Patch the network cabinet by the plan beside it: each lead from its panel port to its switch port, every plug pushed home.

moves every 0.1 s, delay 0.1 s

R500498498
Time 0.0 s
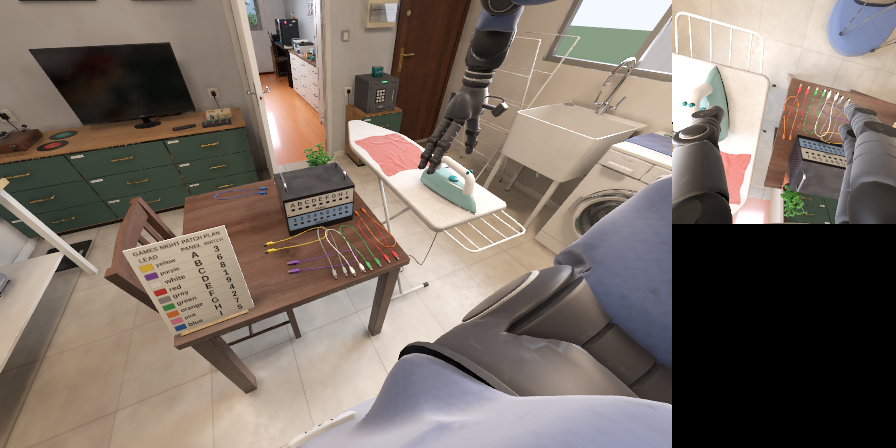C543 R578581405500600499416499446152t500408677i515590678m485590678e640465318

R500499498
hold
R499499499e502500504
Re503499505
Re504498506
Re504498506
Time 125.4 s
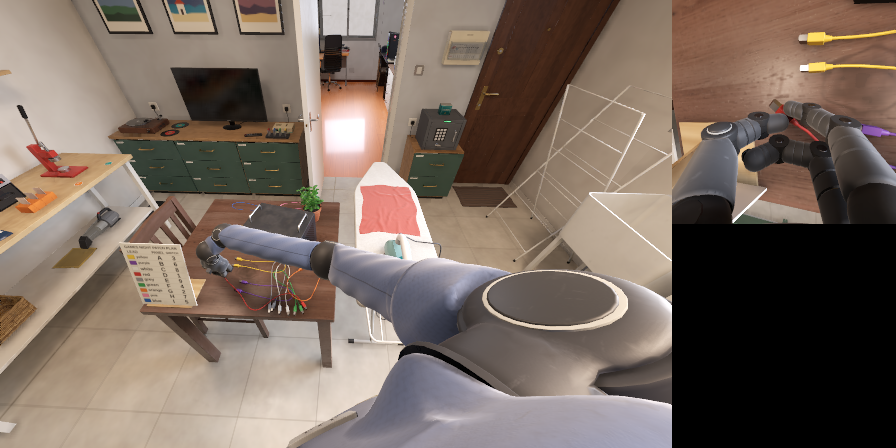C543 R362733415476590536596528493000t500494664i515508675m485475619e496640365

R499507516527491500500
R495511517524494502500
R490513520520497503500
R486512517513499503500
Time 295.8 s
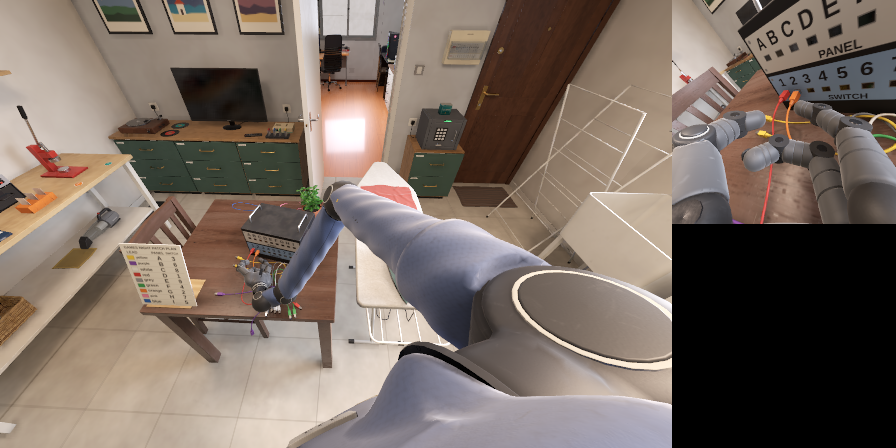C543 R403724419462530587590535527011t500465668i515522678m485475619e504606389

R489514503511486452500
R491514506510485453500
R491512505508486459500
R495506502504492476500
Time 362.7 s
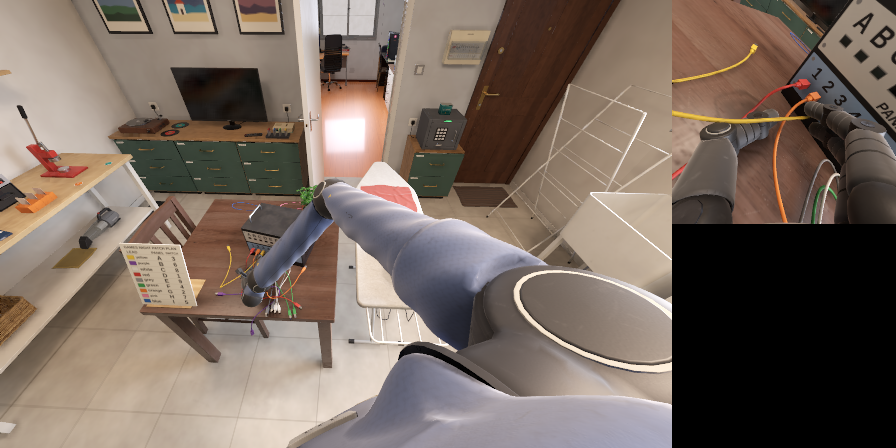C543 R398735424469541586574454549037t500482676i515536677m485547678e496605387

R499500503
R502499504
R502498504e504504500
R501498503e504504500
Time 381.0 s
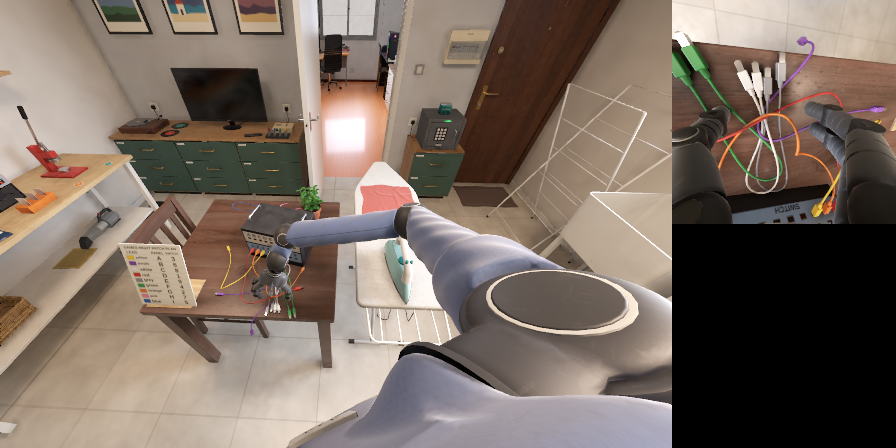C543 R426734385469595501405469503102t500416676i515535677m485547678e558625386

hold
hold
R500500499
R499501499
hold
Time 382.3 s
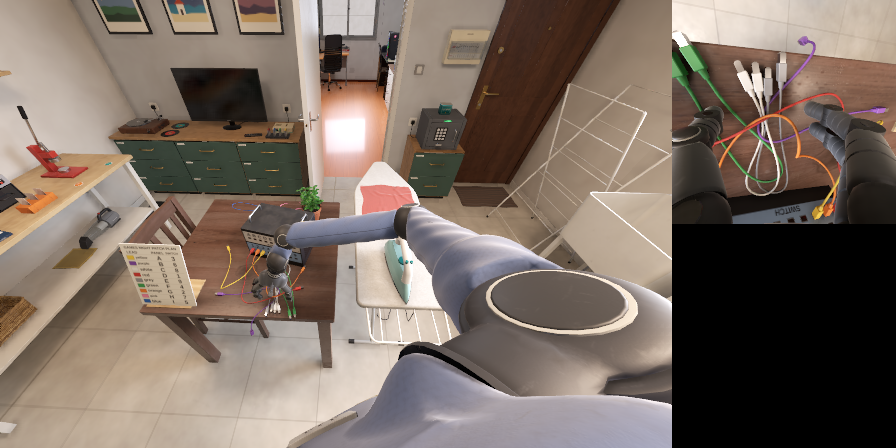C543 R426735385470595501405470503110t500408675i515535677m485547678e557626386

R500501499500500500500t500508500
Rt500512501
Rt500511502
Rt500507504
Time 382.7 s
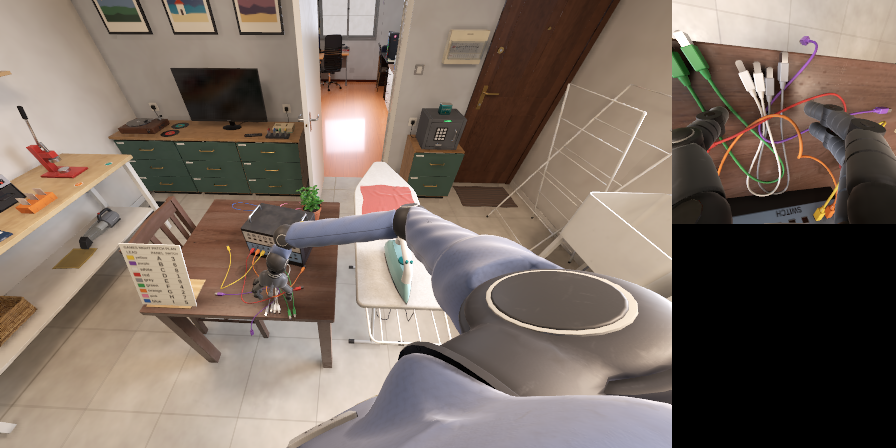C543 R426735385471596501405471503100t500418675i515535677m485547678e557626386

R499500498t500507505
R499501498t500509505
R499503498t500504503
Rt500498501
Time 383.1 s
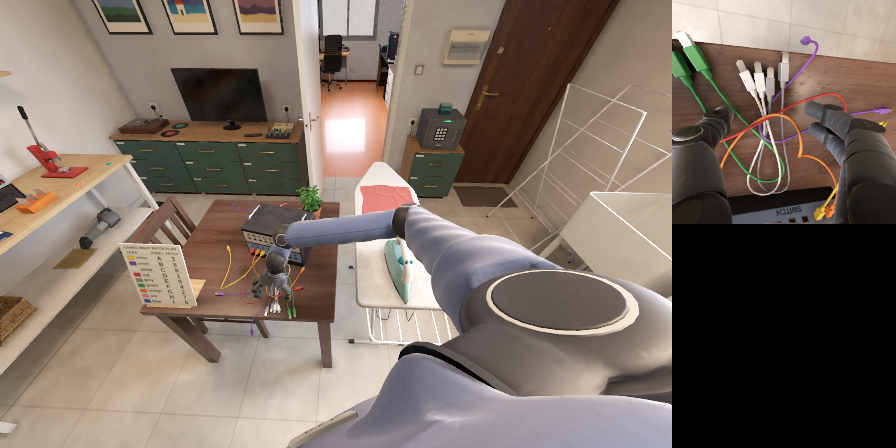C543 R426735385472596501404472503098t500421679i515535677m485547678e556626386

Rt500491498
Rt500484494
Rt500481491
R503503498t500484492
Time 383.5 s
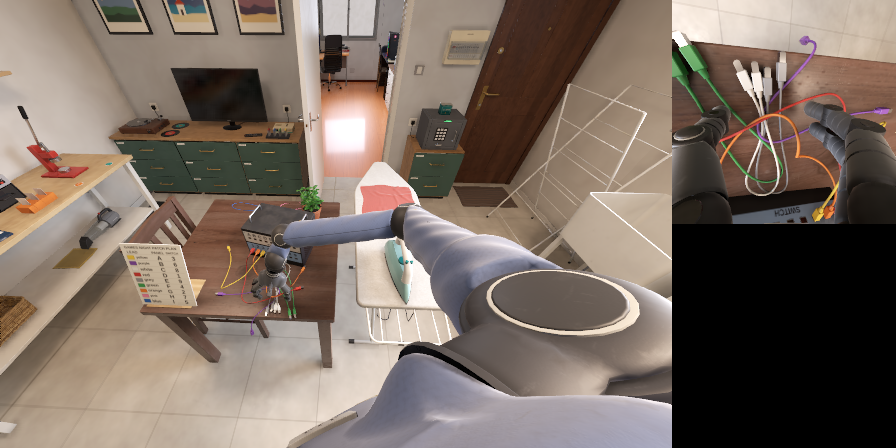C543 R426735385472596501404472503110t500409675i515535677m485547678e556626386

R504502498t500490493
R507500498t500501498
R512499498t500512503
R516499498t500523508
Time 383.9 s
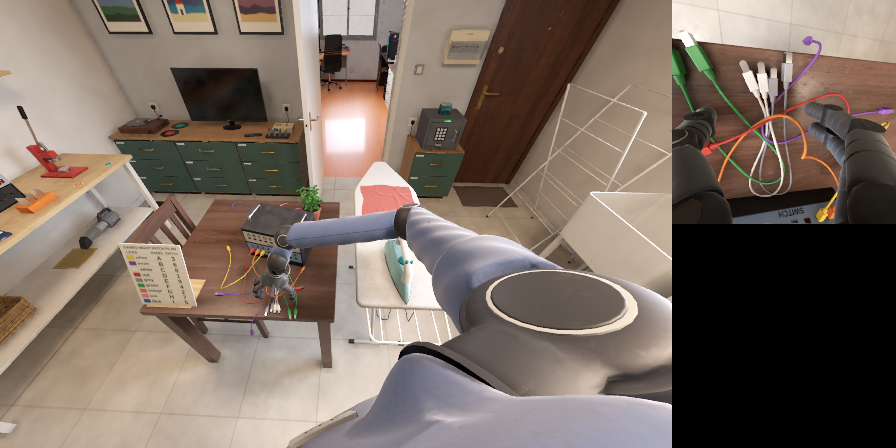C543 R429735385471596501404471503113t500405671i515535677m485547678e559626386

R519499499t500518508
R520500499t500511507
R521501500t500511506
R522502500t500502503
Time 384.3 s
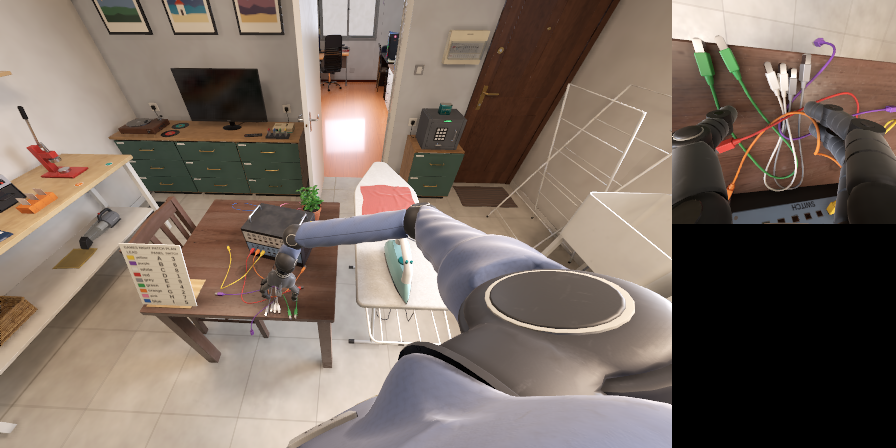C543 R436734386471596501404471504090t500429681i515535677m485547678e567624386

R522503500t500486497
R522504500t500475492
R520504500t500475492e522495497
R516504500t500477491
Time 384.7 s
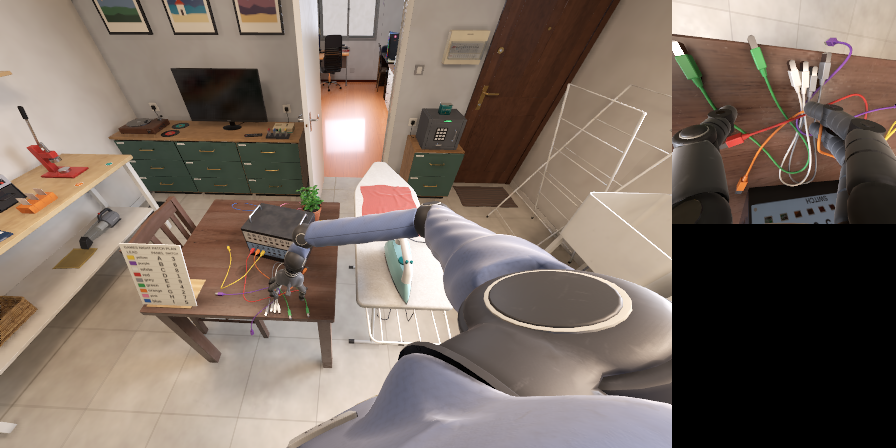C543 R445735386471596501404471504103t500416678i515535677m485547678e574622385

R510502499t500480490
R504498498t500485491
R498492498t500496496
R495482498t500510503
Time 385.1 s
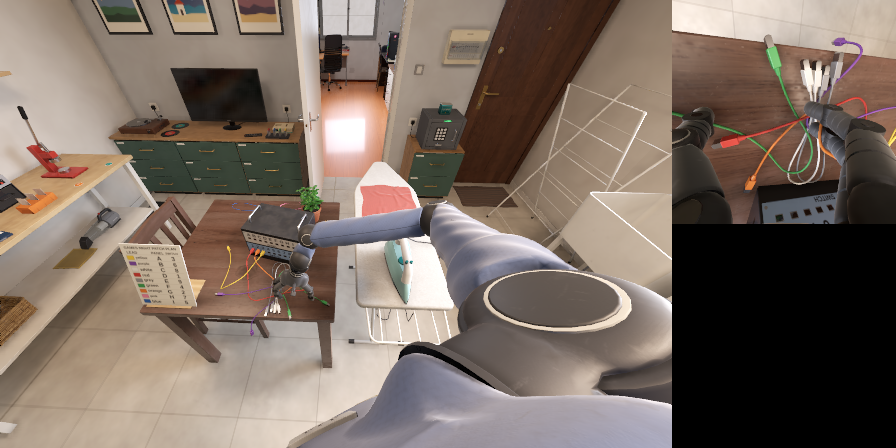C543 R447734386470595501405470503121t500397668i515535677m485547678e577621385

R494472498t500516507
R496474498t500515507
R498486498
Rt500505502
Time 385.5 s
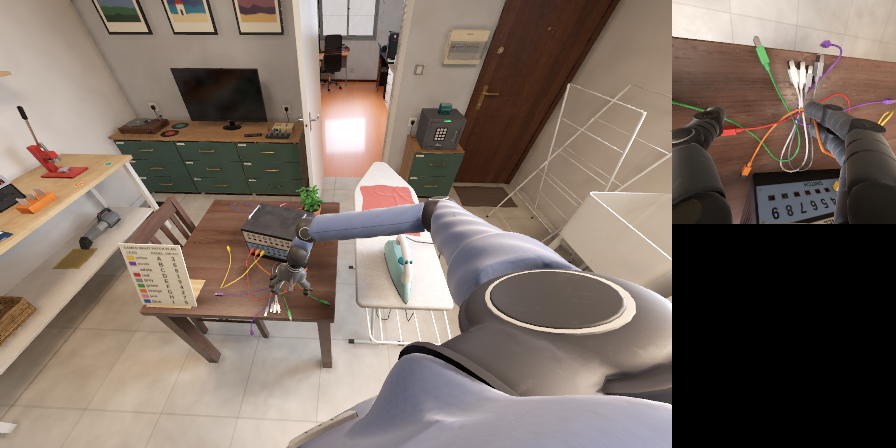C543 R445726386470595501405470503104t500414675i515535677m485547678e577619386

Rt500502501
hold
hold
hold
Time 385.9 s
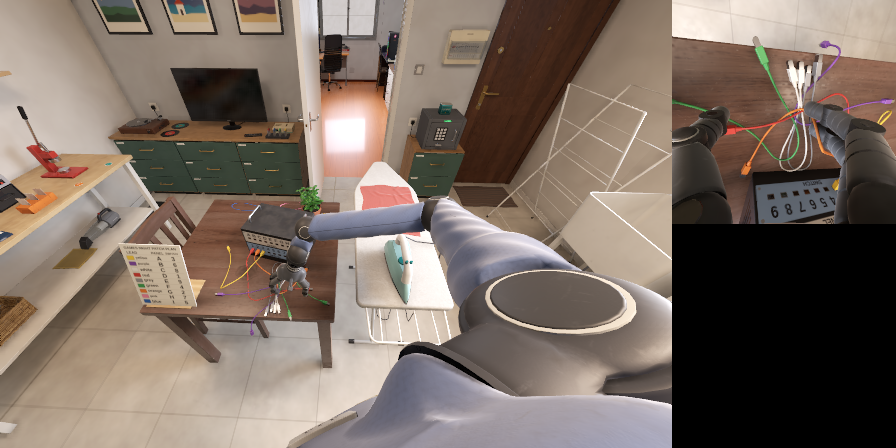C543 R445726386470595501405470503102t500416676i515535677m485547678e577619386

Ri500519501m500520499
Rm500516500
Ri500519501m500513500
Ri500519499m500507501
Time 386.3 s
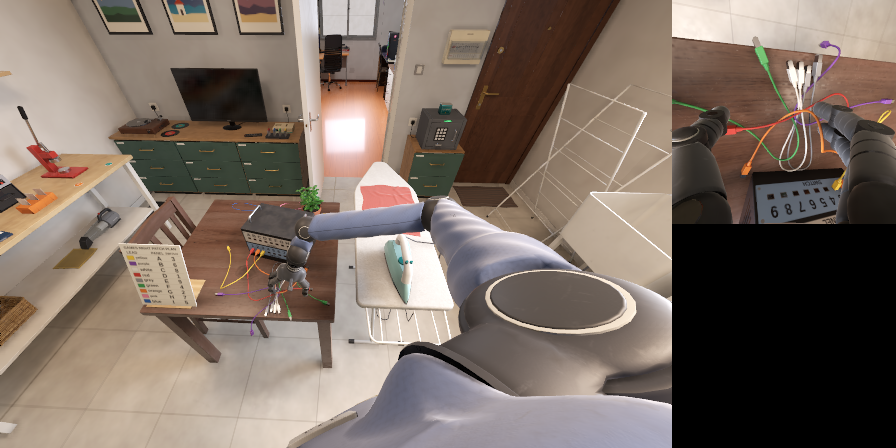C543 R445726386470595501405470503119t500416676i515553679m485562678e577619386

Ri500516499m500506501
Ri500513499m500506501
Rt500501500i500507500m500506501
Rm500506501
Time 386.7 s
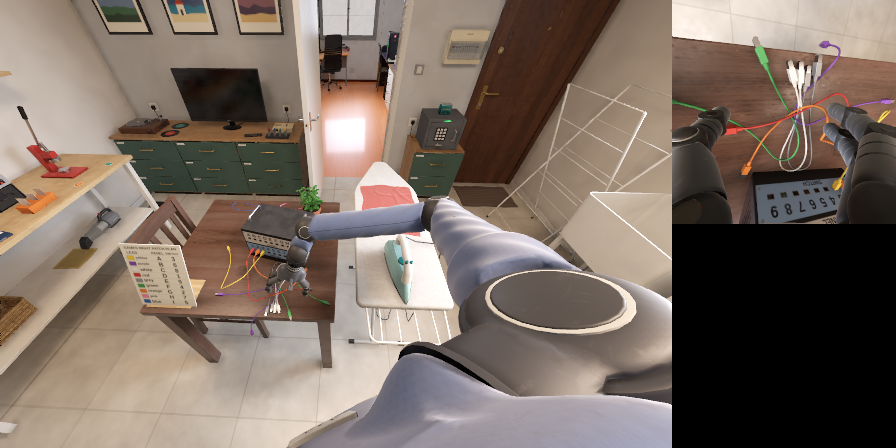C543 R445726386470595501405470503130t500417677i515569678m485570679e577619386

Rt500502500m500506500
Rt500502500m500507500
Rt500502500m500507500
Rm500506500
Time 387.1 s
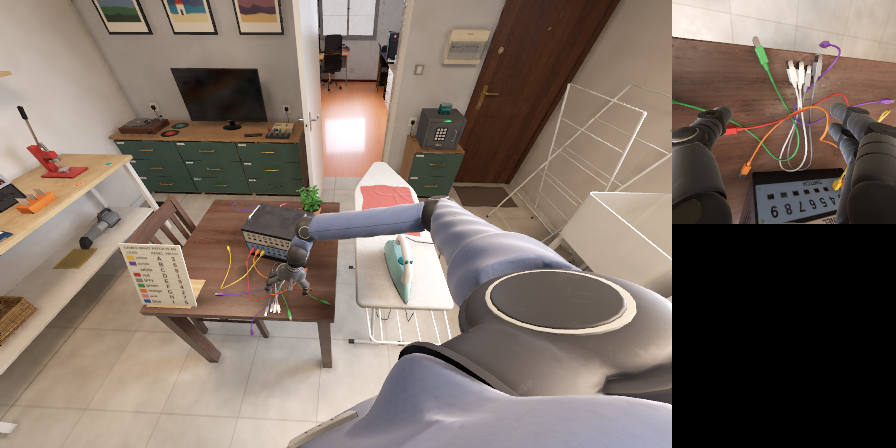C543 R445726386470595501405470503133t500419677i515571678m485579680e577619386

Rm500507499
R503492498m500507499
R510481498m500507499
R516472498m500507498
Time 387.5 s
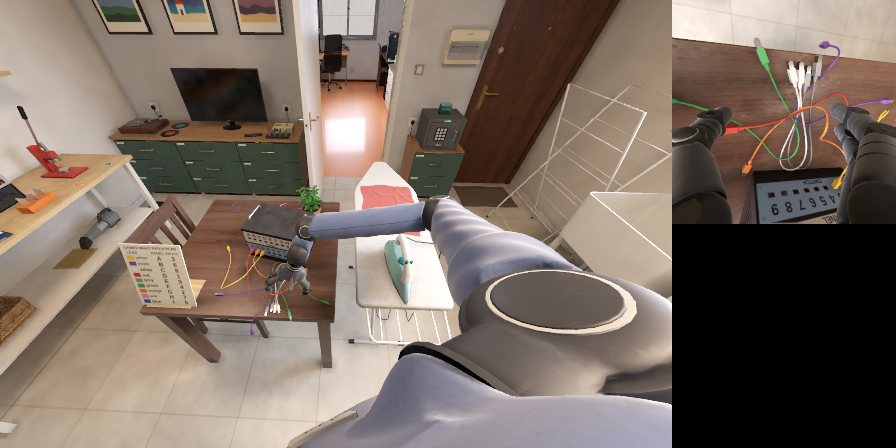C543 R447722385470595501405470503136t500420677i515571678m485587679e579617386

R518469498m500506498e520481504
R514476498
R506488499
Rm500501500
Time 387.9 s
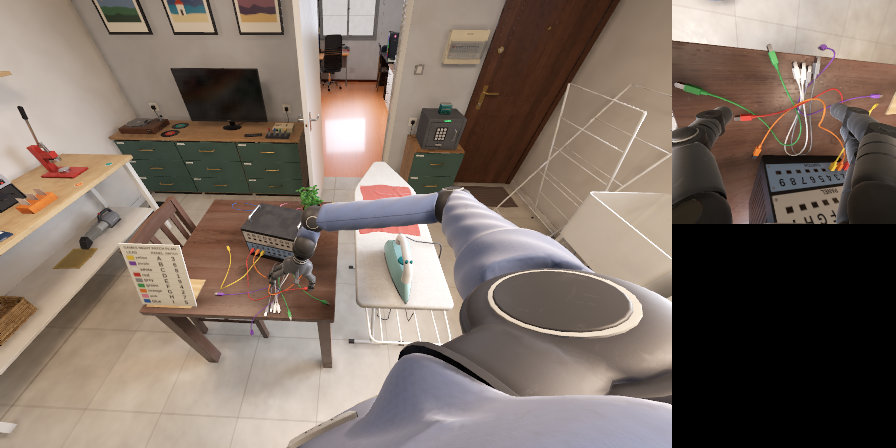C543 R452713386469595501405469503139t500420677i515571678m485593677e585611388

R499499499
hold
Rt500512502i500482501m500498500
Rt500525505i500480502m500486505
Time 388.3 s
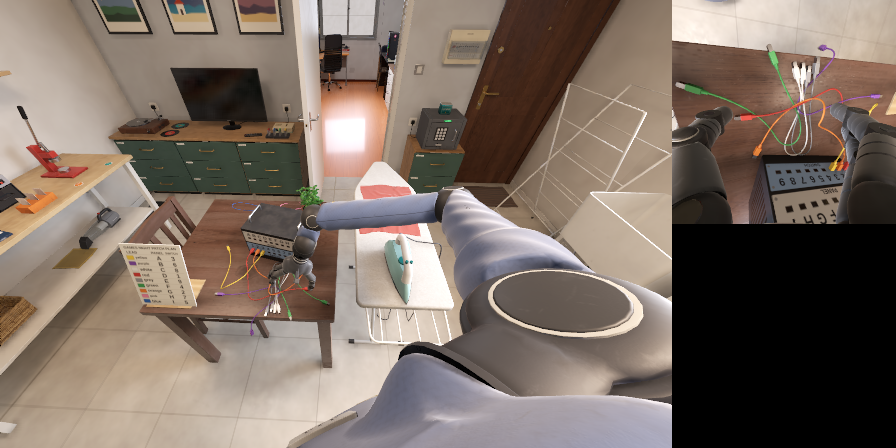C543 R452713386470595501405470503136t500422677i515568678m485593677e585611388

Rt500524504i500480501m500480507
Rt500518502i500483501m500480506
Rt500510499i500484500m500479504
Rt500507499i500485500m500479503
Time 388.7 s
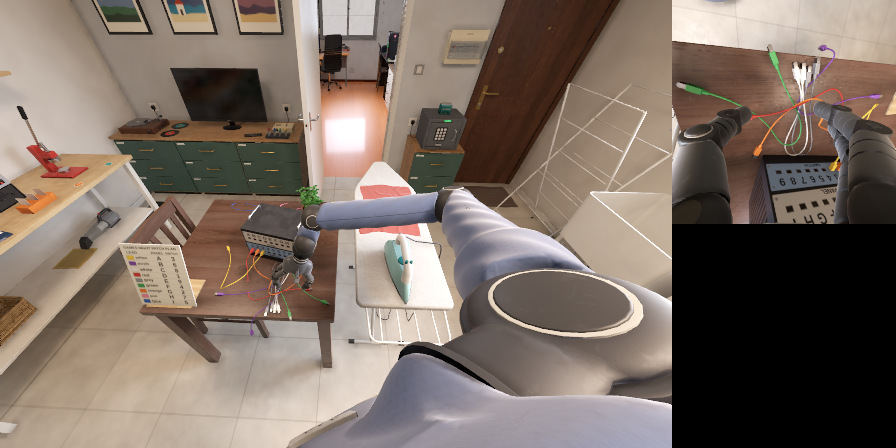C543 R452713386470595501405470503087t500447681i515543680m485570684e585611388

Rt500507498i500486499m500479502
Rt500508497i500486499m500479501
Rt500509497i500487499m500479500
Ri500487499m500480499
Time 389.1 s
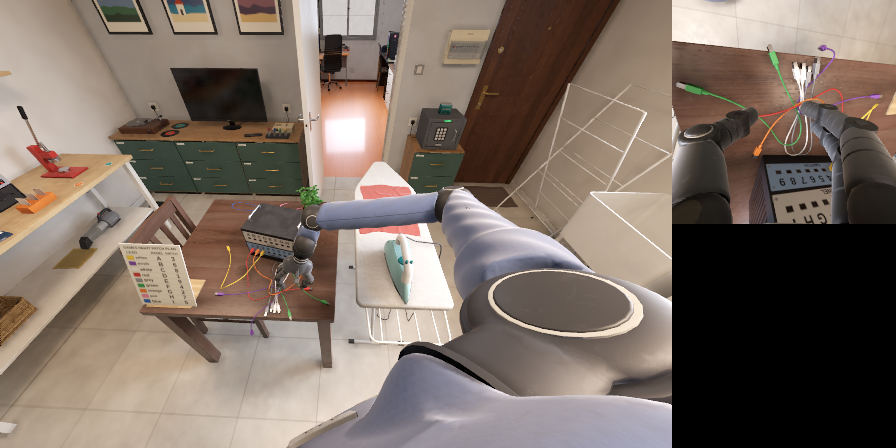C543 R452713386470595501405470503056t500457678i515527679m485545686e585611388

Ri500490499m500480498
Rm500480496
Rm500480496
Rm500489496
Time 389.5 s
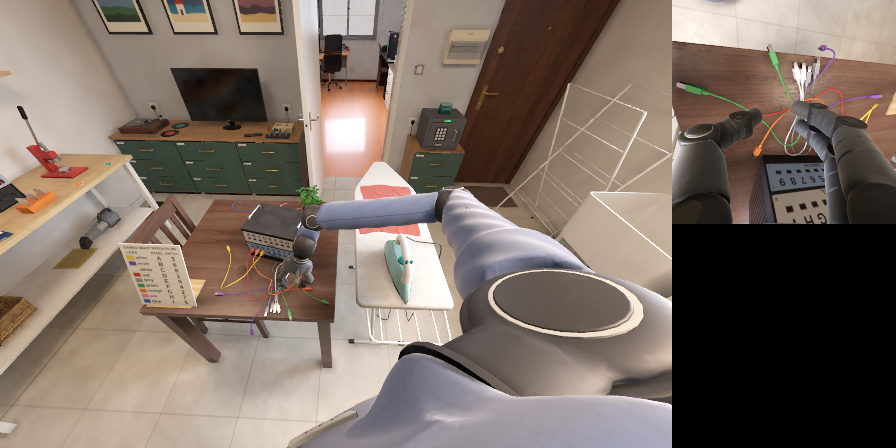C543 R452713386470595501405470503036t500460677i515517678m485520682e585611388

Rm500482494
Rm500482493
Rm500482492
Rm500483491
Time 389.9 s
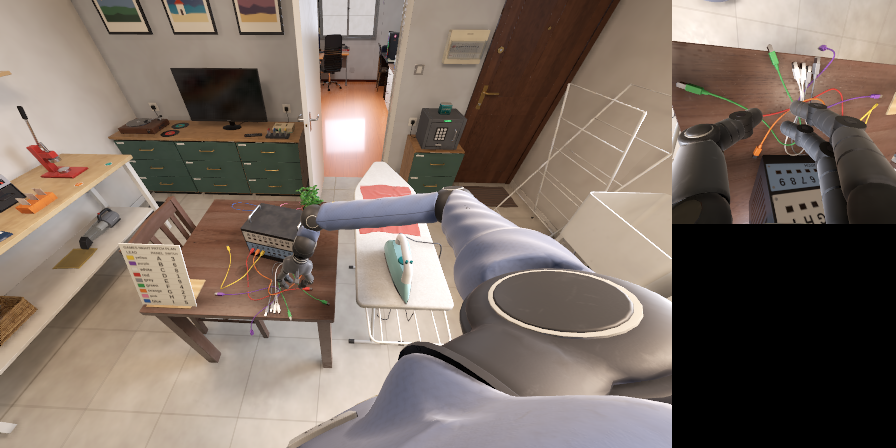C543 R452713386470595501405470503026t500460677i515517678m485500675e585611388

Rm500484490
Rm500487491
Rm500491492
Rm500494493
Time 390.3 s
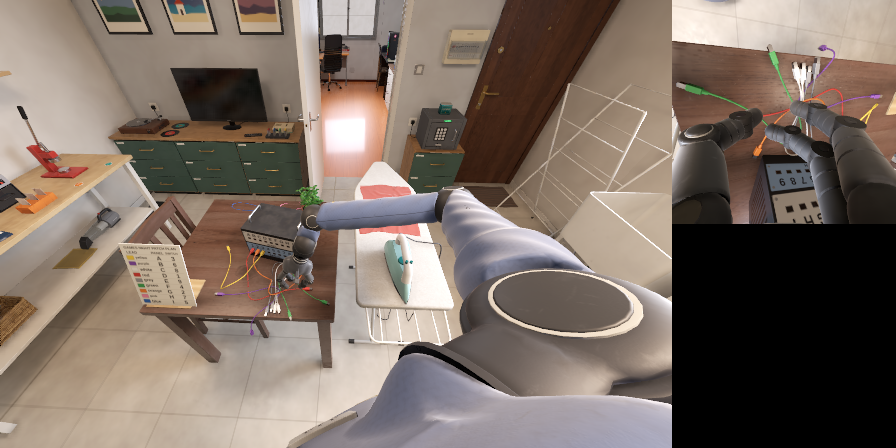C543 R452713386470595501405470503018t500460677i515517678m485484664e585611388

Rm500496494
Rm500497494
Rm500497494
Rm500497494
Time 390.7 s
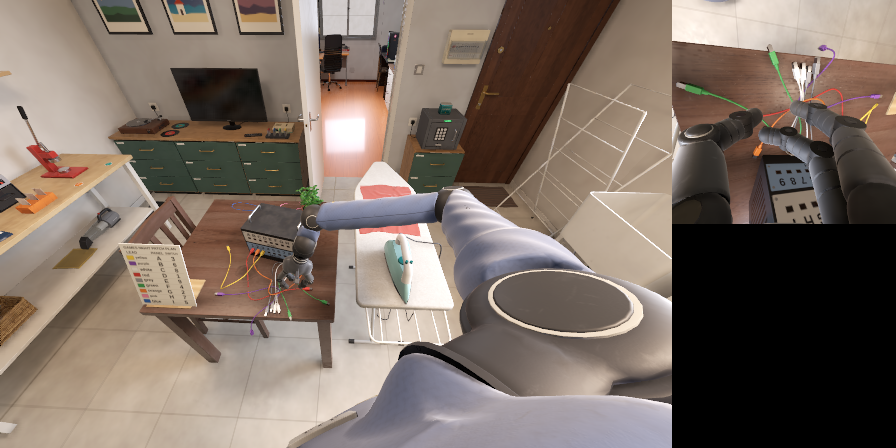C543 R452713386470595501405470503015t500460677i515517678m485479656e585611388

R505500499500496499500m500497494
R515503499500487497500m500498494
R523507500499480496500m500498494
R526510500498476495500m500498494
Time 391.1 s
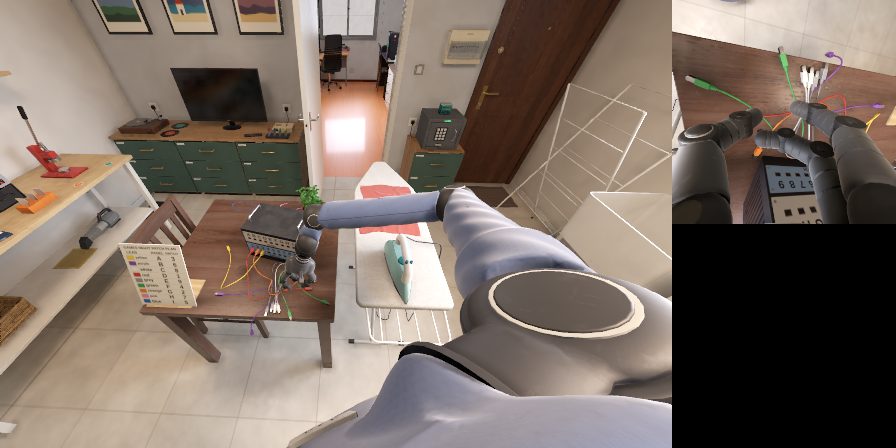C543 R458715386473596496405473488014t500460677i515517678m485476649e587609388

R526512500497475495500m500498494
R526513500496474496500m500499494
R527513500496474497500m500499494
R527513501496475498500t500502499m500499494e499493503
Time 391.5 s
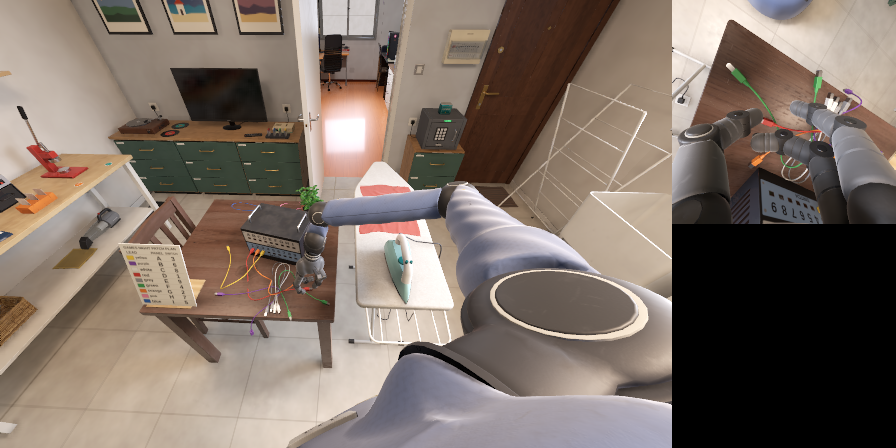C543 R470721386482597483414476454013t500460677i515517678m485474641e587607388

R524516500497481498500t500504498m500499494
R517521500498489498500t500505497m500500494
R509519498499495499500t500505497m500500494
R503510498t500504497m500500494
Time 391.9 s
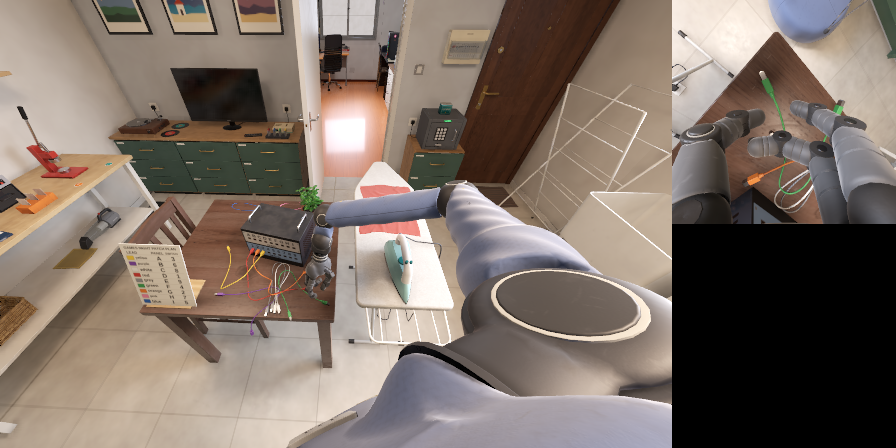C543 R477729386488596476424475439007t500465674i515517678m485474633e587607388

R500502499500499500500t500504497m500500494
Rt500503497m500500494
Rt500503497m500500494
Rm500501494
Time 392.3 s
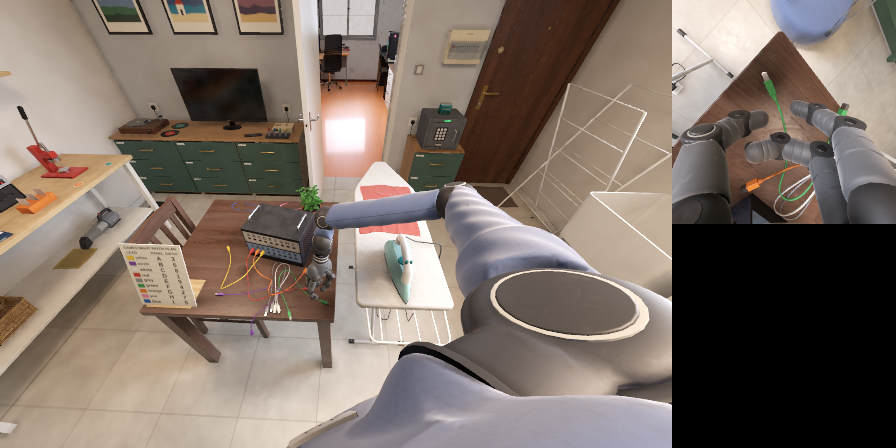C543 R478730386488596476425475439003t500470670i515517678m485474626e587608388

Rm500501494
Rm500501495
hold
Rt500509500
hold
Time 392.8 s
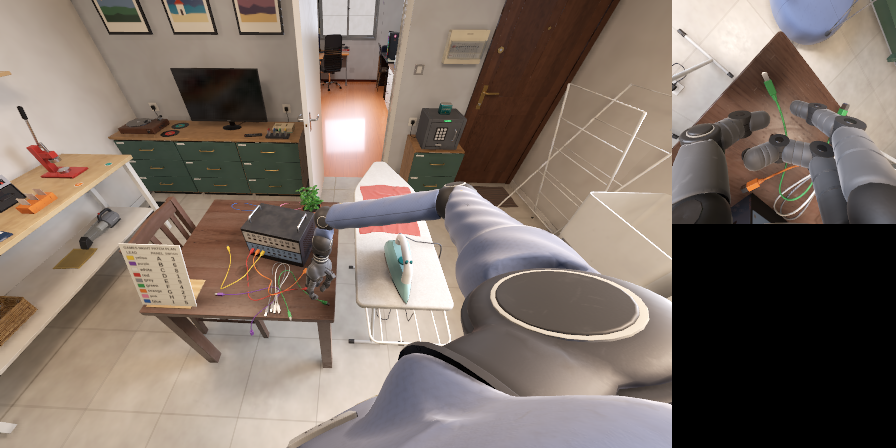C543 R477730386488596476425475439002t500471669i515517678m485475619e586608388

hold
hold
hold
hold
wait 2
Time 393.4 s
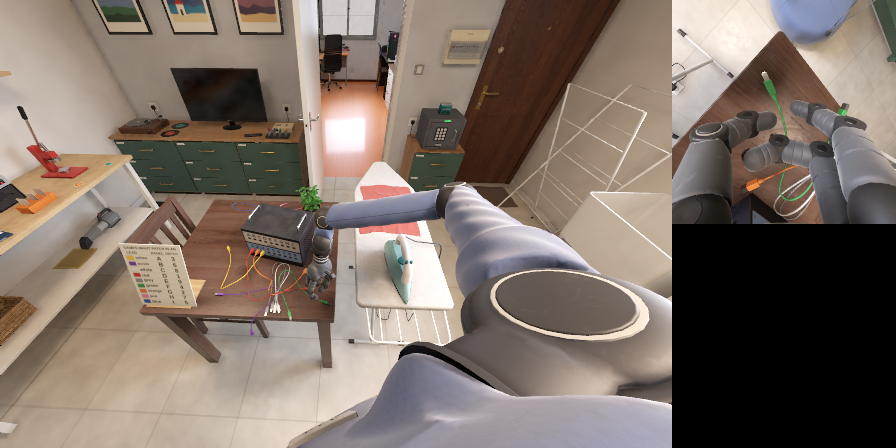C543 R477730386488596476425475439000t500480669i515517678m485475619e586608388

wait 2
R509513494500503500500
R516525491500506500500
R514525492
R506515497
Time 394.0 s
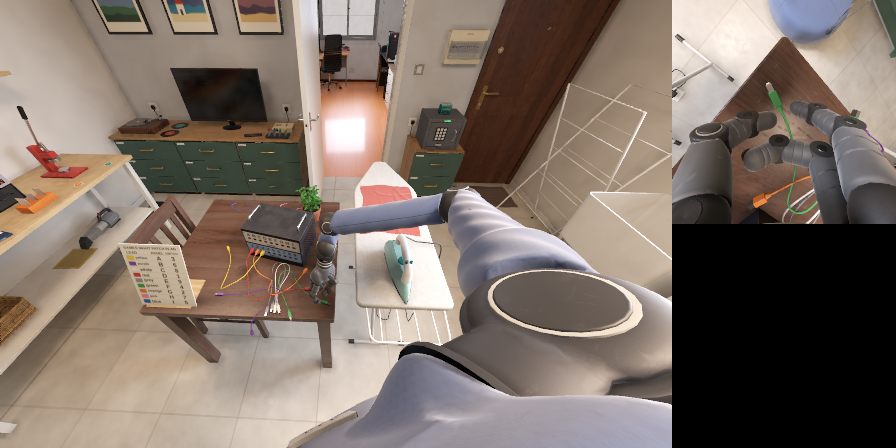C543 R482738384487596476422475443000t500480669i515517678m485475619e590611386

R503507498501500500500
R506502496
R506499496
R504499497
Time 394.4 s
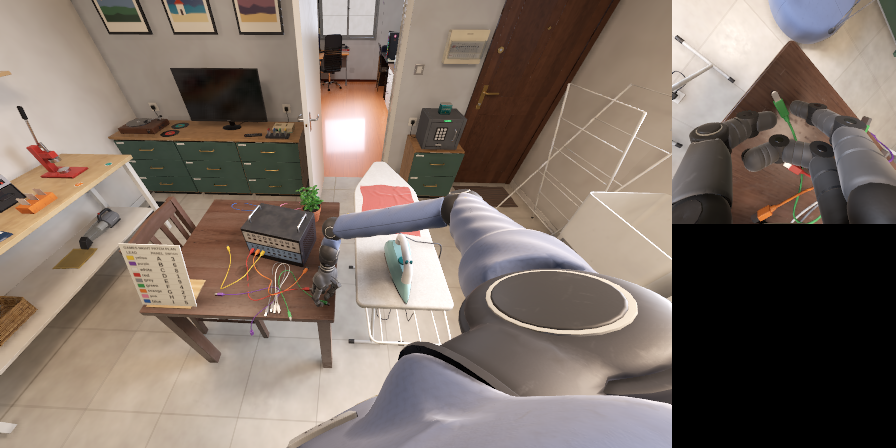C543 R484740383487596477422476442000t500480669i515517678m485475619e592612385

hold
hold
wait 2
R499499499
R498500499500501500500
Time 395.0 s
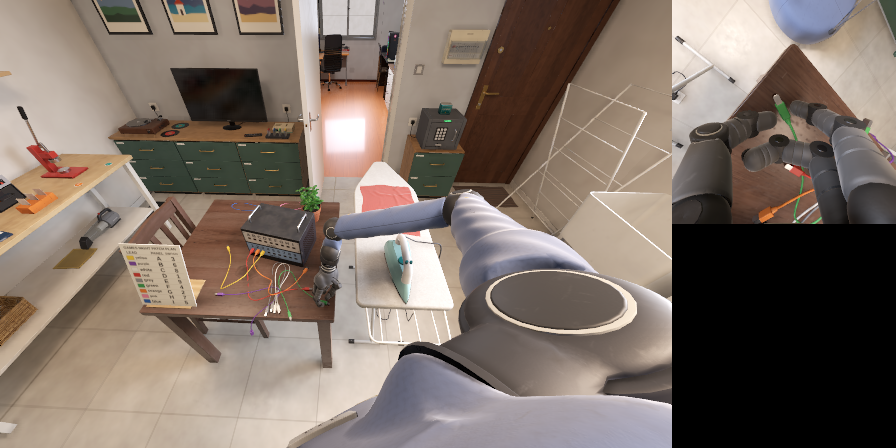C543 R484741383487596477422476442000t500480669i515517678m485475619e592612385

R497501500
R497501500
hold
Rt500501499
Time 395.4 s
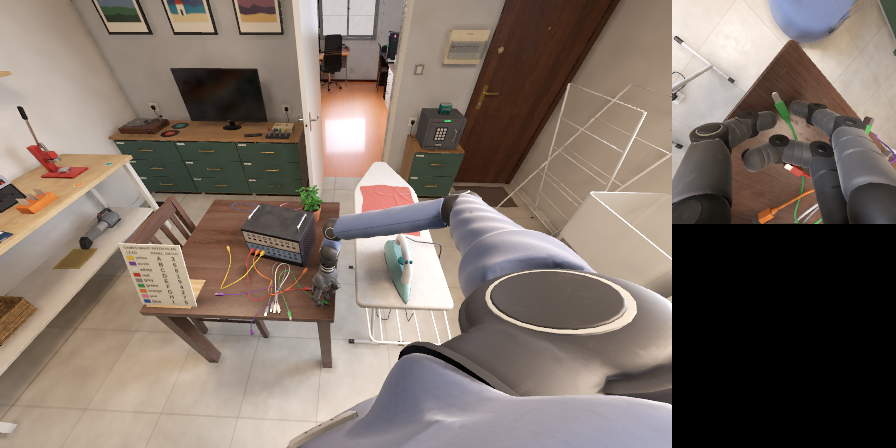C543 R483741383487596477421475443000t500481667i515517678m485475619e591612385

R500499499t500501497
Rt500502497
Rt500500499
R500500499t500499502
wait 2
R500501498
Rt500501498i500499500
Rt500501497
Ri500498501
R500501499t500499500
Rt500499502i500499502
Rt500506502i500498501
Ri500482493
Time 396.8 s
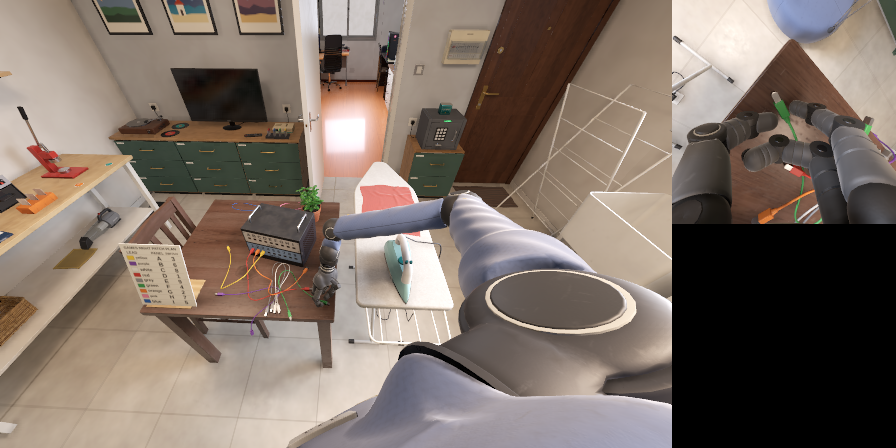C543 R483742384486596476422475443000t500481667i515516679m485475619e591613385

Rt500506501i500482492
Rt500502501i500483492
Rt500504499
Rt500508496
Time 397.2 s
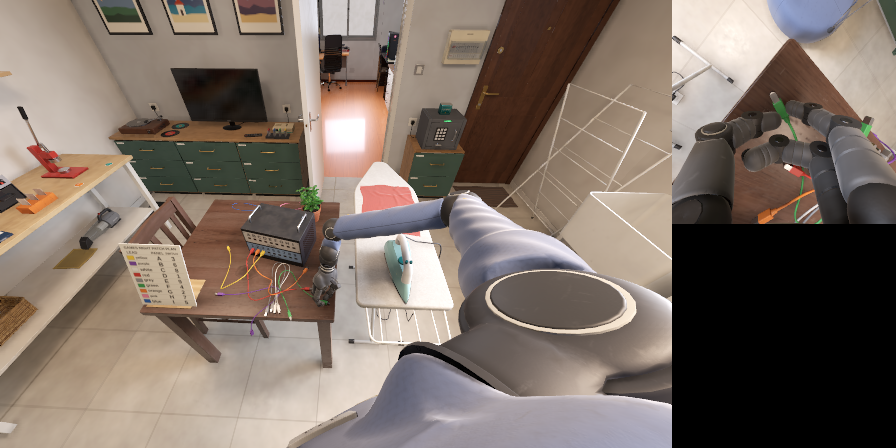C543 R483742384486596476421475443000t500485669i515510676m485475619e591613385

Rt500508495
Rt500509495
Rt500509495
Rt500509495
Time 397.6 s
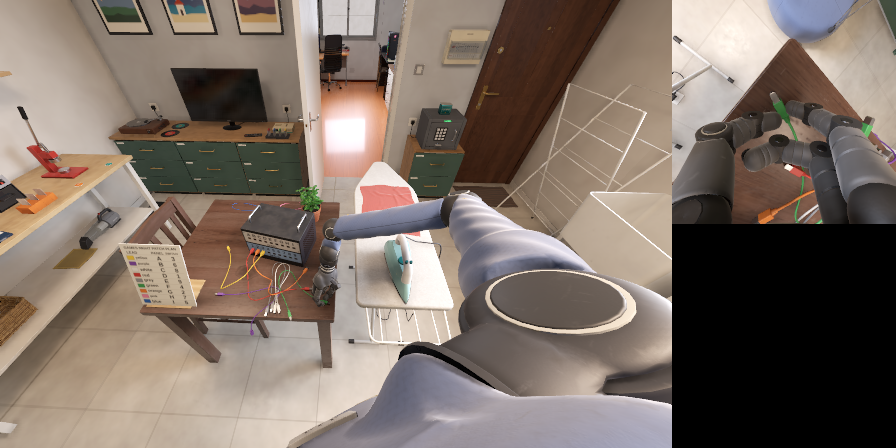C543 R483742384486596477421475443000t500486668i515511676m485475619e591613385

hold
hold
hold
hold
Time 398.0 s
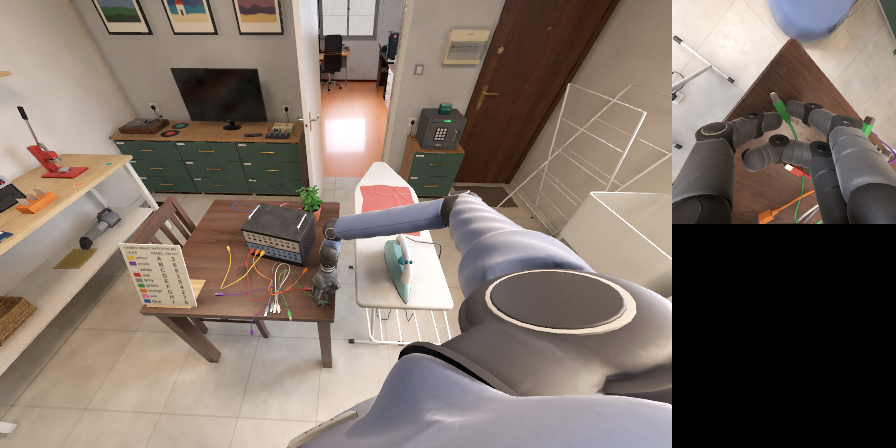C543 R483742384486596477421475443000t500486667i515511676m485475619e591613385

R502497497
R503492495500498500500
R506483492500495500500
R509475490500493500500e508485504
